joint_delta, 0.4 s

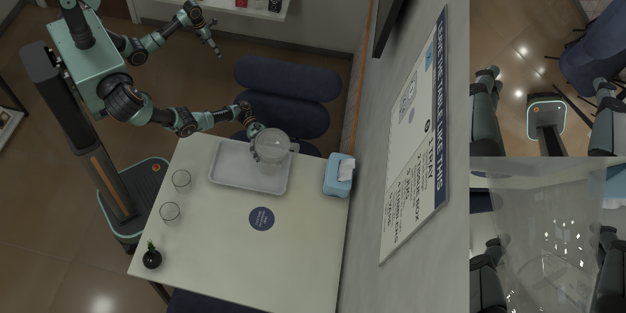R joints 30 -3 40 -87 -93 20, 538 -436 122, -3 -100 -8, 100 -3 -1, 113, tips 0 -63 147, 12 66 147, -12 69 148. L joints 28 1 85 13 -99 95, 609 190 147, 25 -22 -94, 1 -97 23, 126, tips 0 75 145, 12 -74 147, -12 -74 147. Torso joints 742. Base. Camera -22 -1135 1580, 25 45 -86, 86 -51 -1

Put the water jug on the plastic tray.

R501498497499498503513t500491500i500507500m500507496 Lt500500500 B500500500
